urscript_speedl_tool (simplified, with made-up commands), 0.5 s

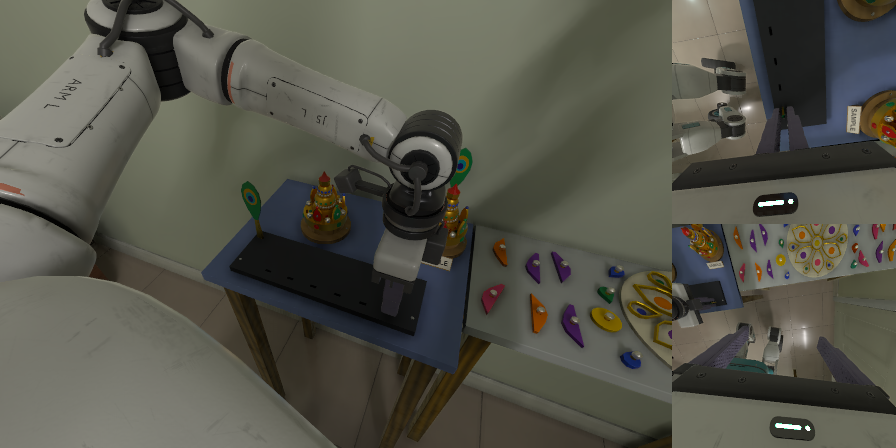R 345 75 70, 0 100 0, 78 0 -62, 128. L 86 405 263, 0 100 0, 38 0 92, 13. Base. Head 38 43. Camera 437, 0 68 73, 100 0 0

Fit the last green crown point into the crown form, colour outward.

right: speedl(in_tool([0.000, 0.000, 0.000, 0.00, 0.00, 0.00]), a=5)
right: rq_move(0)
left: speedl(in_tool([0.002, 0.002, -0.022, 0.00, 0.00, -0.02]), a=5)
left: rq_move(254)
set_base([0.000, 0.000, 0.000])
set_head([0.00, 0.00])
